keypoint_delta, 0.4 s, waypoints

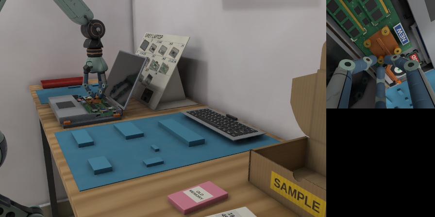R -267 301 1250, 0 100 -1, -78 0 63, 17, tips 0 -17 146, 14 8 147, -14 9 147. Base. Camera 345, 0 28 96, 100 2 0

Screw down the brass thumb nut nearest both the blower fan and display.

R499502499512501532489501467t500500500i500500500m500499500 B500500500
